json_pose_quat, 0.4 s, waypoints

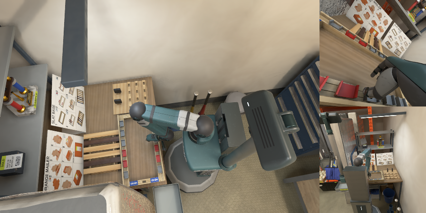R 351 -68 81, 2 -1 -100, 96 -28 2, 22, tips 15 21 124, 15 72 125, 7 44 74. Base. Camera 265 345 1640, 1 -41 -91, -100 5 -3
{"arm": {"position": [0.351, -0.068, 0.081], "rotation": [0.009, 0.799, 0.601, 0.007], "gripper": 0.022, "thumb": [0.015, 0.021, 0.124], "index": [0.015, 0.072, 0.125], "middle": [0.007, 0.044, 0.074]}, "base": [0.000, 0.000, 0.000]}

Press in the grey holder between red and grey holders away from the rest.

{"arm": {"position": [0.355, -0.111, 0.061], "rotation": [0.009, 0.836, 0.548, 0.007]}}
